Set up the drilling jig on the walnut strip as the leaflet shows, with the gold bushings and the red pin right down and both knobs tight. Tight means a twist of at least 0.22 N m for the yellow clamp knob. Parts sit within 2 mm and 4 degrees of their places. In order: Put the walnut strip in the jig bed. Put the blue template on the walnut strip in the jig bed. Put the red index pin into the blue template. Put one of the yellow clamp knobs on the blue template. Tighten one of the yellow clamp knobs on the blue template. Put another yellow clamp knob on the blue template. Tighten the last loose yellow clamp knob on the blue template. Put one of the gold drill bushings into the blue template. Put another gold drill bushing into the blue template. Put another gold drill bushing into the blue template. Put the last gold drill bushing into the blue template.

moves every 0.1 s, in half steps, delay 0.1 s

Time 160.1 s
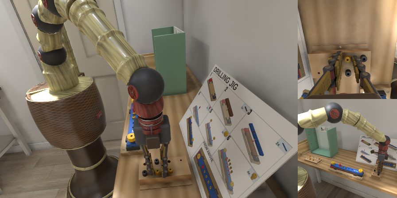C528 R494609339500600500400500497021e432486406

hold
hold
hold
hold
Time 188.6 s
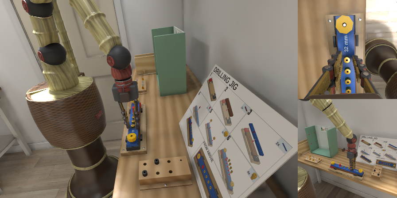C528 R471604394500600500400500497026e416456437

R504416496488500486500
R513398489478500473500
R520390486470500461500
R522396485468500458500
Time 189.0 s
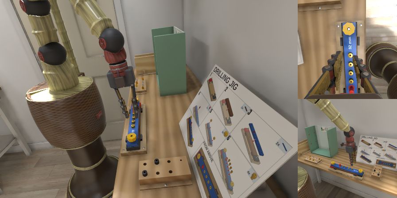C528 R473588393511599491401511497028e405447446

R520412486471500463500
R516448488478500473500
R513480489485500483500
R507496492
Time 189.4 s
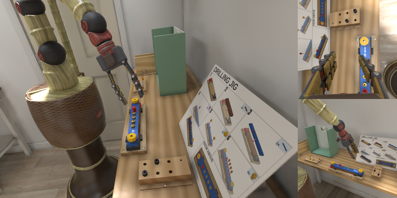C528 R477570390538588470407537492061e389440458

hold
hold
hold
hold
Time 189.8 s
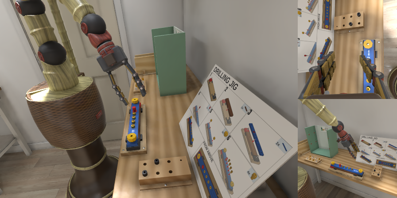C528 R478570389539587469408538491061e389440459

hold
R497498499
hold
R497498499
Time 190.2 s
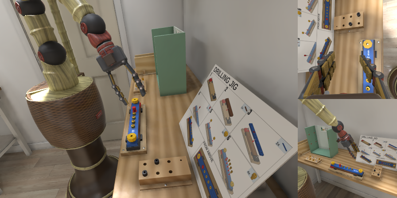C528 R478570389539587469408538491061e389440459

hold
hold
hold
hold
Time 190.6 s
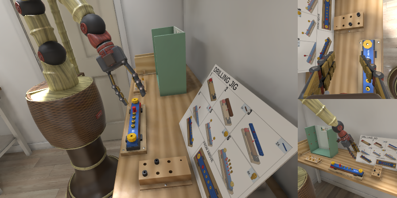C528 R478570389539587469408538491061e389440458

hold
hold
hold
hold
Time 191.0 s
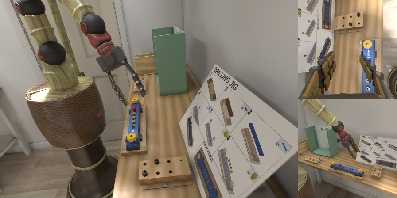C528 R478570389539587469408538491061e389440458

done
